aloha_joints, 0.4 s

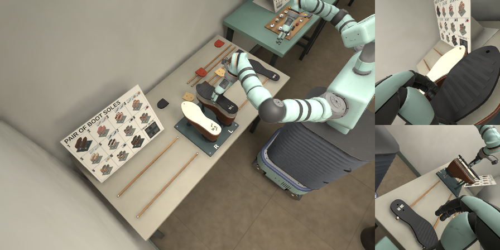R joints 70 61 -32 102 139 -103 -6, 498 -160 197, -1 0 -100, -4 100 0, 66, tips 12 0 104, 18 79 106, 3 78 105. L joints 123 87 -106 105 125 -127 172, 510 421 217, 2 0 -100, 0 -100 0, 52, tips 13 -7 104, 17 -72 105, 3 -70 105. Torso joints 158. Base. Camera 174 1006 1158, 32 -35 -88, -74 -67 -1
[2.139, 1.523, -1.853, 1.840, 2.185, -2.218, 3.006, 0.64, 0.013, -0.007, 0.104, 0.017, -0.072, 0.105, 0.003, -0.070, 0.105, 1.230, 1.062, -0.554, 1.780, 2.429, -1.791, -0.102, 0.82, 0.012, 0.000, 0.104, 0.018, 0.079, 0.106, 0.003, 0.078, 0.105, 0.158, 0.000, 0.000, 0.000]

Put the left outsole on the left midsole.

[2.120, 1.525, -1.849, 1.846, 2.161, -2.193, 3.002, 0.46, 0.014, -0.030, 0.101, 0.018, -0.056, 0.104, 0.003, -0.063, 0.104, 1.229, 1.063, -0.554, 1.780, 2.429, -1.791, -0.102, 0.82, 0.013, -0.001, 0.104, 0.018, 0.078, 0.106, 0.003, 0.078, 0.105, 0.158, 0.000, 0.000, 0.000]
